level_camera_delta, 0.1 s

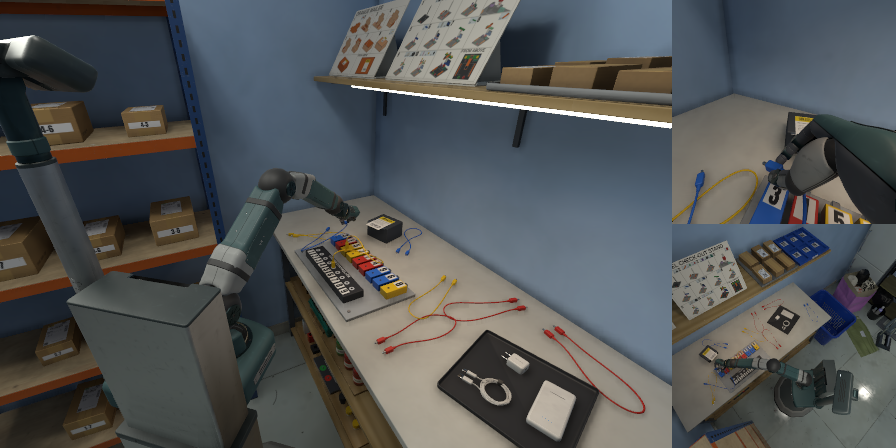R 26 631 1286, -23 82 53, 89 -4 44, 2, tips 15 34 124, 16 59 126, 6 44 64. Base. Camera 742, -1 45 89, 100 3 0

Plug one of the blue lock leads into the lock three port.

R502490503491488490498t501506498i501494498m500500500
